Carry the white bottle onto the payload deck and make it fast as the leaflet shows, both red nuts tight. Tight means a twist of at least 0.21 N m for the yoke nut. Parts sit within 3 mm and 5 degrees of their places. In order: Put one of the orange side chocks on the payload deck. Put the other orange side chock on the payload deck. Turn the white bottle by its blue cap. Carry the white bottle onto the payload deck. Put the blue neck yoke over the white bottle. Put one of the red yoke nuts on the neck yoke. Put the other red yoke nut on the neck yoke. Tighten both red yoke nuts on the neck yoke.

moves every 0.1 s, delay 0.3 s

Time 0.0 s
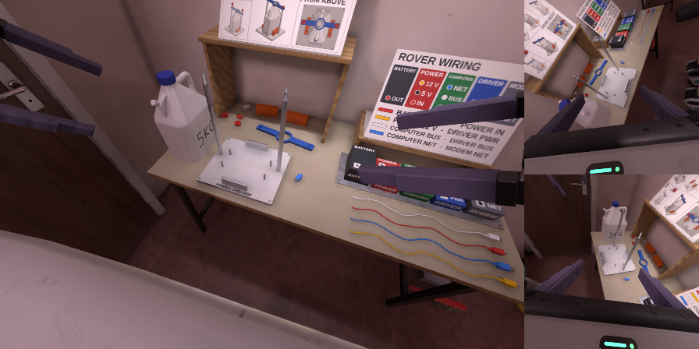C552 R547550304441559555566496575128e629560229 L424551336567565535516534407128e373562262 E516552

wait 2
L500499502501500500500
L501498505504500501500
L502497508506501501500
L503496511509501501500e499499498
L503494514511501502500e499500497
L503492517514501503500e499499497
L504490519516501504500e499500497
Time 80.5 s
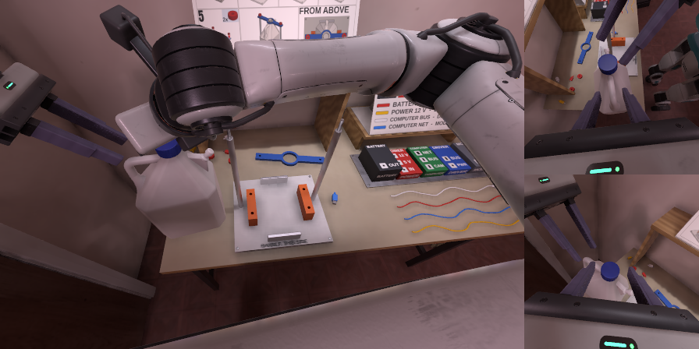C552 R454563325448565556573500568075e559527315 L430571323556582514526500403050e372536243 E489552

hold
hold
hold
R499503502 L502504500
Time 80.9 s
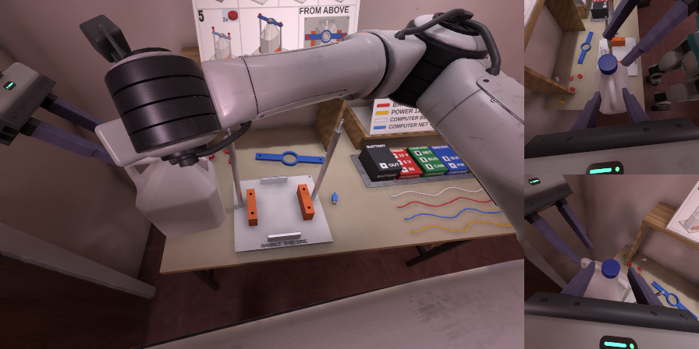C552 R454563323455564563582500558075e552526314 L430571323556582515526500403050e372536243 E489552

R497507505 L505509500
R495513508499500499500 L508516501
R493518510 L510520503
R492519511 L510521503
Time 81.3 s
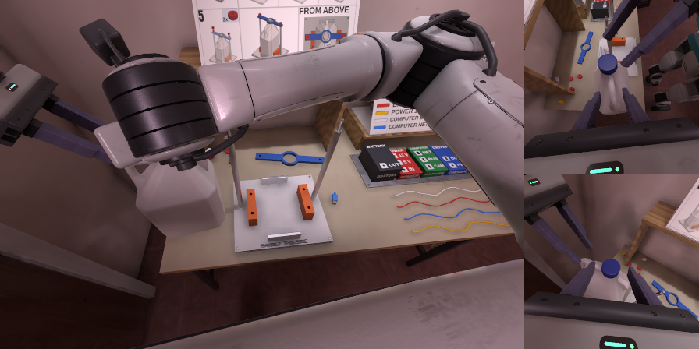C552 R454564324456564563582500558075e552526314 L431572323556582515526500403050e372537243 E489552

R493516510 L509519502501499500500
R495513508 L507515502
R496510506 L505512501
R497508505 L504509501
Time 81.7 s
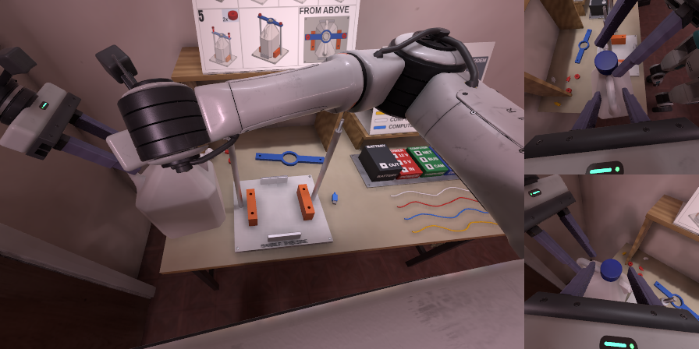C552 R451572328456565562582500558075e551530314 L435581324556582515526500403050e373540244 E489552

R498505503 L503506501
R498502501
Re500497500
hold
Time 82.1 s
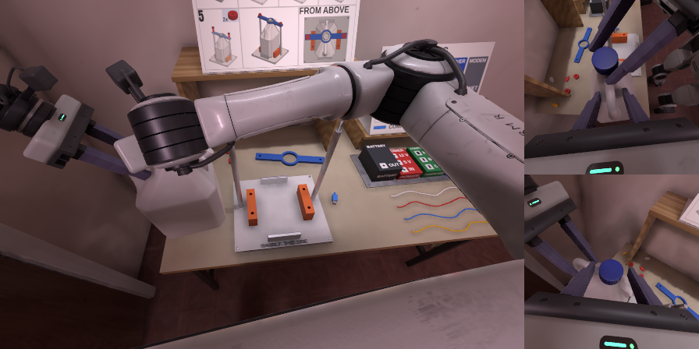C552 R450576331456565562582500558075e550533314 L437586324556582516526500404050e373542244 E489552

R501500500500500500460 L500500500500500500460
R501500500500500500460 L500500500500500500460
R500500500500500500460 L500500500500500500460
hold
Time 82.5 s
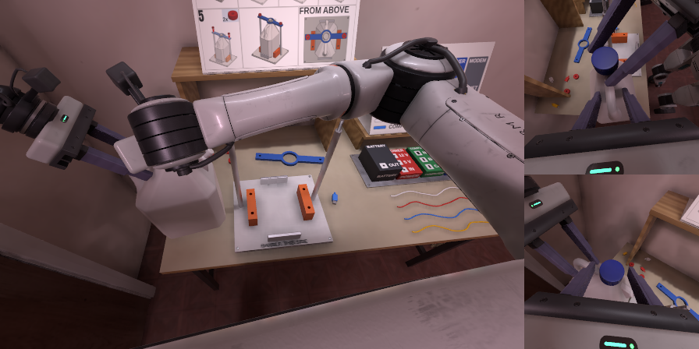C552 R449576331456565562582500558075e550532314 L438586324556582516527500404050e373542244 E489552

R500500500500500500460
R501500500500500500490 L500500500500500501467
R501500501500501500490 L500500499
R501500501500501500490
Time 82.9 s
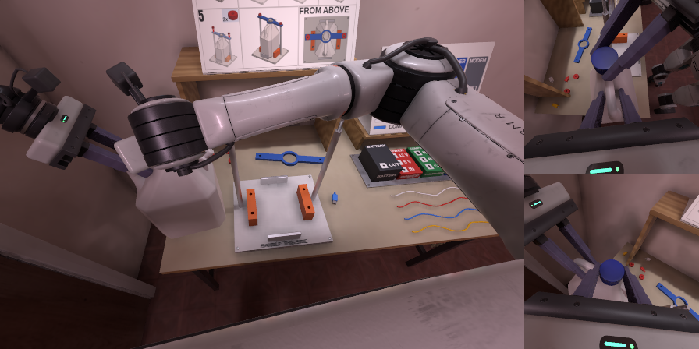C552 R449576331456565562582500558050e550532314 L438586324556582516527500404022e373542244 E489552

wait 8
R501497500 L500499499
R501494500 L500497499
R501491500 L500494499
R501487500 L500491499
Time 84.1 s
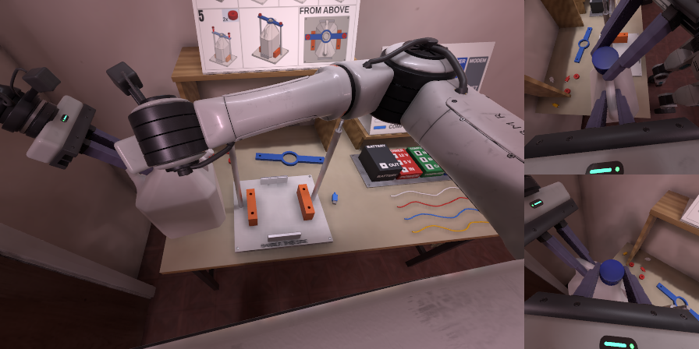C552 R449576331456565562582500558050e550532314 L438586324556582516527501404019e373542244 E489552

R501482500 L500486499
R501477500 L500480499
R501470500 L501474498
R502465499 L502470498e499488500
